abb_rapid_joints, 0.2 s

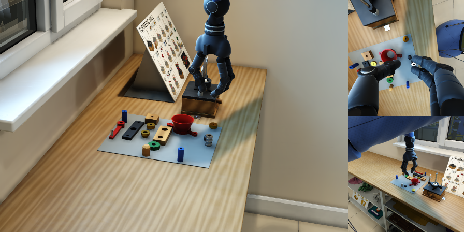R joints 110 27 -115 114 -69 11 7, 681 -76 166, -1 -1 -100, -98 21 0, 26, tips 0 -25 176, 15 24 178, -15 24 178. Torso joints 641. Base. Camera 261 1483 814, 29 -86 -42, -94 -35 6
MoveAbsJ [110.3,26.8,-115.0,113.6,-69.3,10.5,6.7], vmax, fine, tool0;
g_MoveTo 26.3;
Set_thumb [0.0,-24.7,175.8];
Set_index [15.2,24.3,177.5];
Set_middle [-15.2,23.8,177.7];
Set_torso [641.4];
Set_base [0.0,0.0,0.0];

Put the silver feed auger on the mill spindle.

MoveAbsJ [106.6,24.0,-114.6,113.8,-68.1,6.7,12.3], vmax, fine, tool0;
g_MoveTo 16.3;
Set_thumb [0.0,-21.1,175.2];
Set_index [15.2,21.7,176.3];
Set_middle [-15.2,20.2,176.4];
